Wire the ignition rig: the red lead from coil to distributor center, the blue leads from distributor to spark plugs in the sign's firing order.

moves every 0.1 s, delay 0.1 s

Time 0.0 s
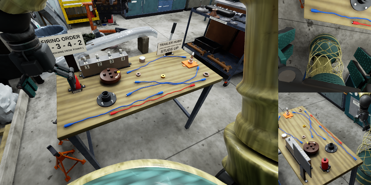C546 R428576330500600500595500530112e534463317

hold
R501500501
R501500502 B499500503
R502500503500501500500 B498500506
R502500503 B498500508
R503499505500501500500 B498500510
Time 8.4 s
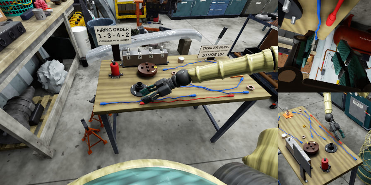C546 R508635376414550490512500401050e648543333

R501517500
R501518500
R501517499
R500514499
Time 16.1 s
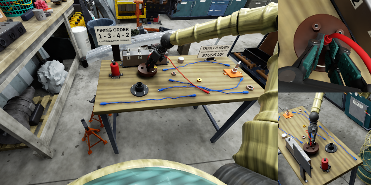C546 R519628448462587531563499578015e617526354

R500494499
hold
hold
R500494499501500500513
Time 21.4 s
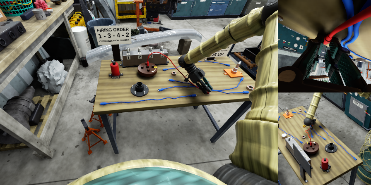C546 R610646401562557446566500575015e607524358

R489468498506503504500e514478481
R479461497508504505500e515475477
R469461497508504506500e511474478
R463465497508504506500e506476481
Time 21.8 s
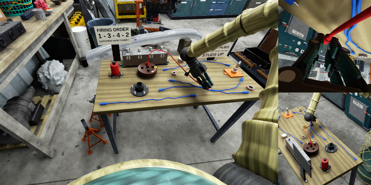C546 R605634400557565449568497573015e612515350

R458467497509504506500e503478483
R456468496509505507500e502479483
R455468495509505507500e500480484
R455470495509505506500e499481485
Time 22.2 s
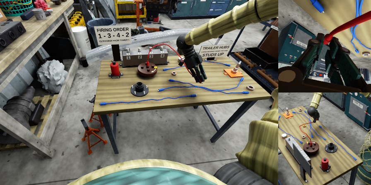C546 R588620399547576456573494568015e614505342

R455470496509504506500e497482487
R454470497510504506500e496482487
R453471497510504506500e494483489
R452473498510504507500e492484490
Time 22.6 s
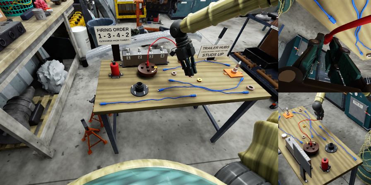C546 R569606397538586465577491563015e612497336

R451474501510504507500e490485492
R451476502510505507500e488486494
R450478505511505507500e485486495
R449481507512504507500e483487497
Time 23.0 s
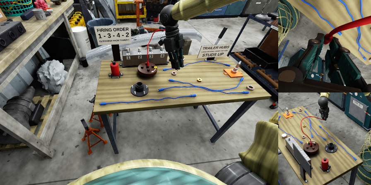C546 R548595397528593477582490556015e608490332

R447484510512504507500e481488500
R447486513512504508500e479489502
R448490516512504508500e477491504
R449494518512505508500e474493505
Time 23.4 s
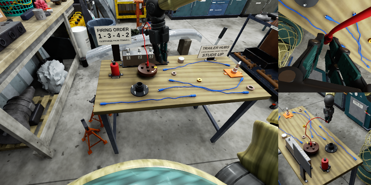C546 R525587401517598493586489549015e599484332

R449498522513505508500e472494507
R449500524513504508500e470496509
R450503527513504508500e468497510
R452507528513505507500e465499511
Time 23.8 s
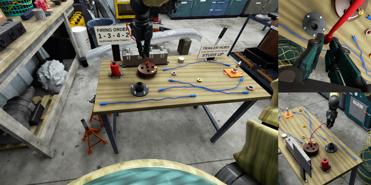C546 R503586410506599510591490541015e586481335

R454510530513505507500
R454512531513504507500
R455512531513504507500
R456513530513504507500e456502508
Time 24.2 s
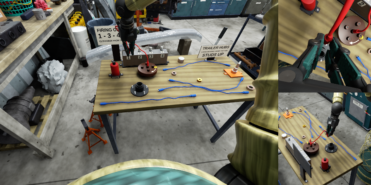C546 R483589422498596527594493533015e569481340

R457513530513505507500e453503507
R459516529513505506500e447503504
R464521526513504506500
R471526521512504505500
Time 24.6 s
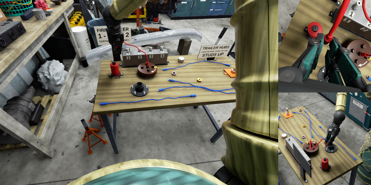C546 R467594433492590542597496525015e548482343

R483525514508503504500
R494521507505501502500
R501512503503500501500
hold
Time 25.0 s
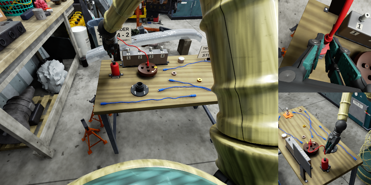C546 R457604441489583554598500520015e530484342

hold
hold
hold
hold
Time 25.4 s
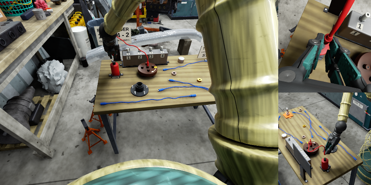C546 R457606442489582556598500520015e528483342

hold
R500500500
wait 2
R500500500
hold
R500503500
R499508499e497504503
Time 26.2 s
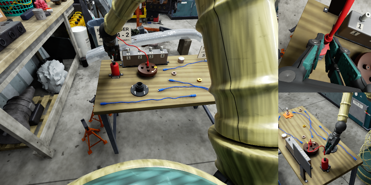C546 R457606442489582556598500520015e528484342

R499514498
R499517499
R499517499
R499515499
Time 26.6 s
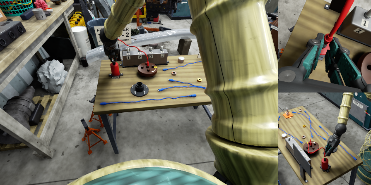C546 R457611441489582556598500520015e525485343

R500513499
R500512500
R500512500499500500500
R500516501497500499500
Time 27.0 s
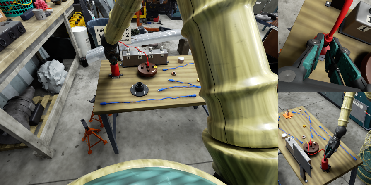C546 R456617441489582557598500520015e519487343

R500518501496500499500
R500517501496500499500e514513517
R500518501495500499500e515515518
Re512513515
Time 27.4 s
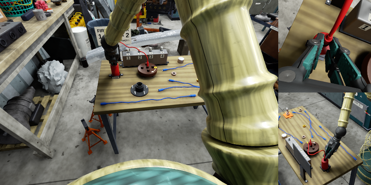C546 R456619442489582556598499520015e519489345

R500514501497500500500
R500505501499500500500
R500501500500500500500e505500502
R500500500e507501504
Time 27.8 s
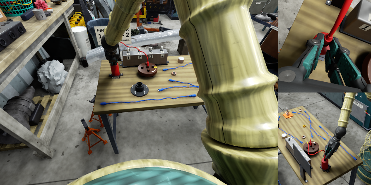C546 R457619441489582556598500520015e518488343

R500500501499500500500e504502503
Re502501502
hold
R500500500500500500513
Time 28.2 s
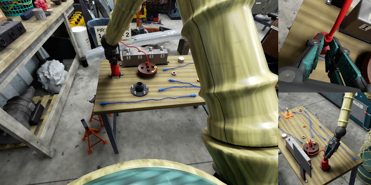C546 R457619441489582556598500520015e519488344

hold
hold
hold
hold
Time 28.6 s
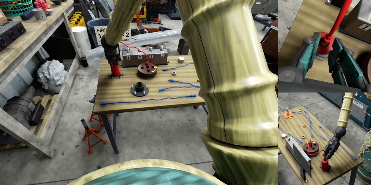C546 R457619441489582556598500520028e519488343

R500494496
R501486491499501501503
R506476483497503502500
R512469477495504502507e541481492
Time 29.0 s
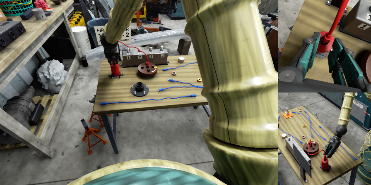C546 R457616439489582555598501519028e521486342

R525473478492505503500
R539484483488507504504
R549496489486508505500
R554504494485508506504e578515515
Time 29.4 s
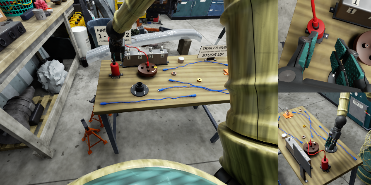C546 R470605430489589545599508509039e542480340

R555509496485507506500e577522516
R555512498486507506504e572526513
R554513499486508506500e569529509
R554513500486508506500e566532506
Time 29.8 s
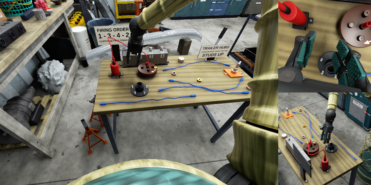C546 R493609429484595527598518495047e574487345

R553511501485508507500
R551509501485509507504
R546506501485510507500
R541504501485510507500e541530499
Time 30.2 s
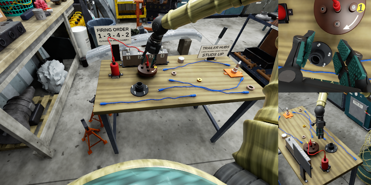C546 R516613429476597509594525478051e600501346

R535501503485510507500e534528500
R530499504485510507500e525523500
R525497504486511506500e518519500
R521496505486511506500e515519501
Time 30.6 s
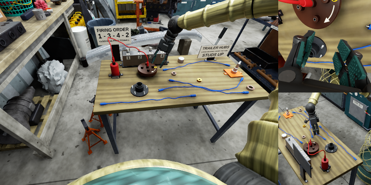C546 R531613430465593492586528458051e616512346

R518497507486511507500
R517501510487512507500
R515504513487513507500
R513506515487513506500
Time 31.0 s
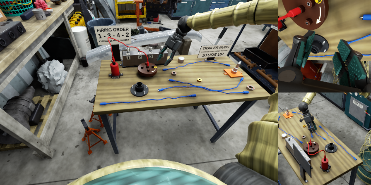C546 R539613434453586480574526438051e621520347

R512509518488513506500
R510512520488513506500
R509515522488513506500
R507516524488513507500
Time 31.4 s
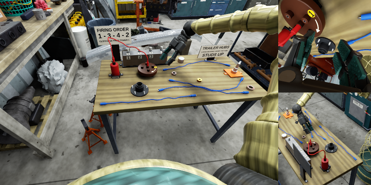C546 R545617442441577475558518420051e621529352

R506517525489514507500
R506519525490514507500
R507520525490514507500
R508522526490514508500e494535513
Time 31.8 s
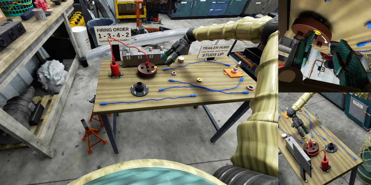C546 R548625454428565476539509408051e617541359

R508522522492511507500e495534511
R509521516494508504500
R506512508497504502500
R501504502
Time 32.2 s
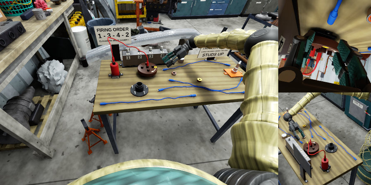C546 R552634462420556479525500403051e614554364

hold
hold
R500506499500499500492
R500512498500498500484
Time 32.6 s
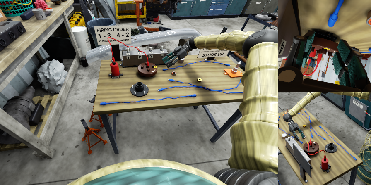C546 R552635463420556480525500403051e613556364

R499517498500498500500
R499518499500498500500
R499516499500498500500
R498513499
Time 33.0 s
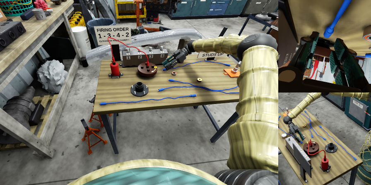C546 R552642462420556477528500404035e611560366

R499509499
R500505499
R500503500
R500503500
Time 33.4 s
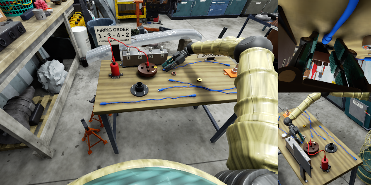C546 R552645462420555477528500404035e610563368

R500503500500500499466
hold
R500503499
hold
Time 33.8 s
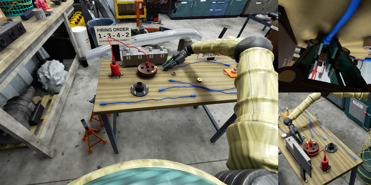C546 R552645463420556477528501404015e610563367

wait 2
R500492497501498498500
R499482496503495496500
R498473496507491493500
R497473494510488491500
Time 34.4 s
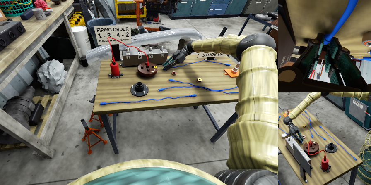C546 R552642462422558476531502405015e610559366

R497477494512487491500
R497482494512486492500e500478495
R497485495513487493500e502479494
R497486495513487493500
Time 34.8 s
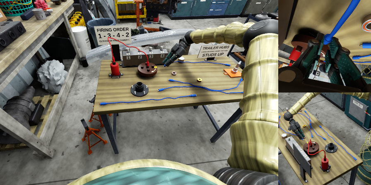C546 R551633460434570474547511412015e610547365

R497486494514487494500
R496486494514488495500
R497486494514488496500
R496486494514487497500
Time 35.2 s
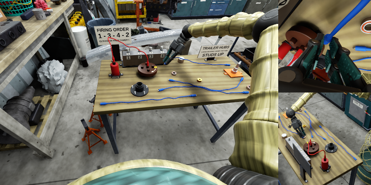C546 R550627457447582479566524429015e611537361

R495486493514486498500
R494485493513486499500
R493484492512485500500
R492485492511484501500e511495491
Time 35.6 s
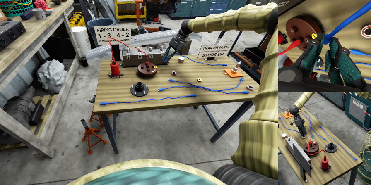C546 R548621454453587487579535450015e615530356

R491487493511485500500e511497491
R491488494513486499500e509493491
R492490495515487499500
R492491495516489499500
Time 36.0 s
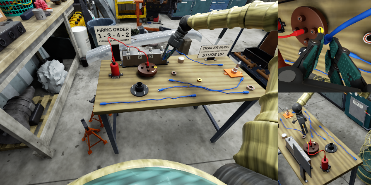C546 R544615451456589492588541476015e619528352

R492492496516490500500
R493494498517491500500
R493495498517491500500
R492494498517491500500
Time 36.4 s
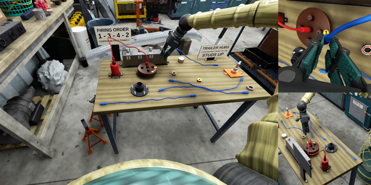C546 R541612450457590508590543501015e625525347

R492493497517490499500
R491493497516489497500e509498491
R491494497515489496500
R490494498514488495500
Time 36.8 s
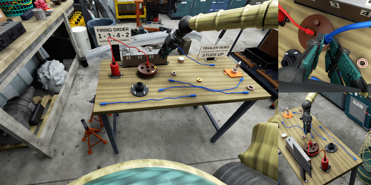C546 R538610449456587522589540522015e629523342

R490494498513488492500
R490494497512488491500
R490495498512488491500
R491500498512488491500
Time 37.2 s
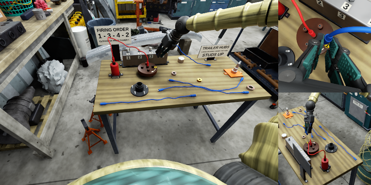C546 R534607448460585533585522547015e628519341

R491510500511488492500e493497504
R491519501510490494500
R494522502507494496500
R496519501503497498500
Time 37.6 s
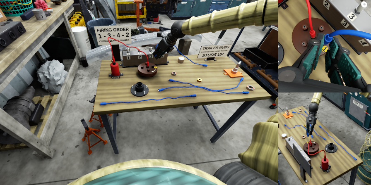C546 R530611448463584541577503563015e625517342

R498510500
hold
hold
hold
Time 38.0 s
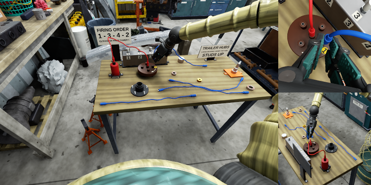C546 R529617449464583542576500565015e623517344

hold
hold
hold
R499499499
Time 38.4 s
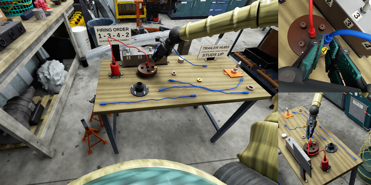C546 R529617449464583542576500565015e623517344

hold
hold
hold
R499505499
R499511499
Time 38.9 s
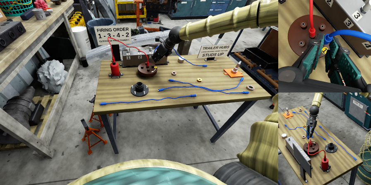C546 R529617449464583542576500565015e623517344

R498516498
R498518498e498506505
R499516498e498506505
R500513499
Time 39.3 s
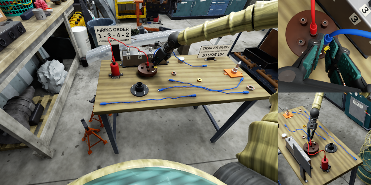C546 R529624448464583542576500565015e621519346

R499511499
R499511500
R500513500498500499500
R500518500497500497500
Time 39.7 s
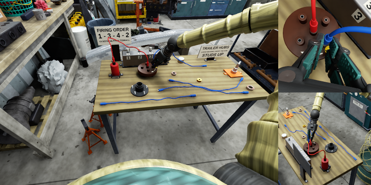C546 R528627448463582543576500565015e620519348

R500522500496500497500
R500525500
R500525500495500496500
R501522500495500496500
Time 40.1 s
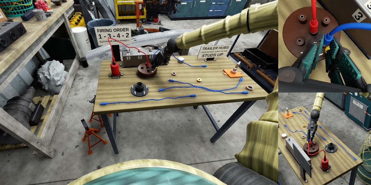C546 R528629449463582544576499565016e619520349

R500505500498500499500
R500495500500500500500e507503497
R500493500500500500500e506502497
Re503500498
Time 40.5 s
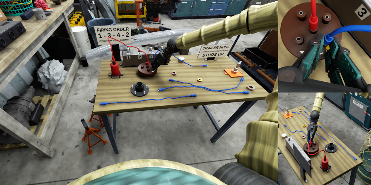C546 R529630448464583542576499565015e619520348

R499493500501500501500
hold
hold
R500494499502500501513
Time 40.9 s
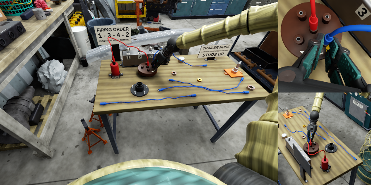C546 R529630448464584541576500565015e620521348

hold
hold
hold
hold
hold
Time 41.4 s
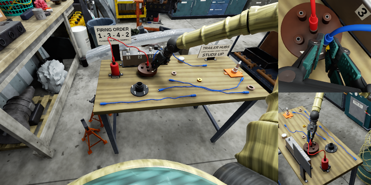C546 R529630448464584541576500565015e620521348

R500499498
hold
R500500499
R504492495499499499500
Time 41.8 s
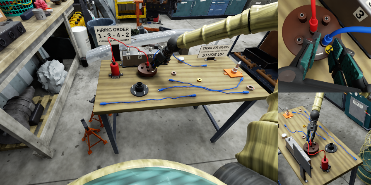C546 R529629448464583542576500565028e620520348

R509483491499498497505
R519476486497496494500
R529473483494494490507
R537478484493493487500
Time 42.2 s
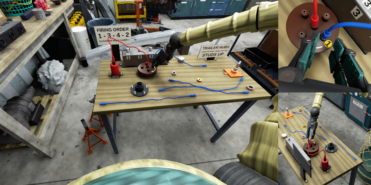C546 R533622444466585540574498568033e625519343

R542485487492491485504
R544491489491491484500e510498490
R544493491491491484504
R544495492492491484500
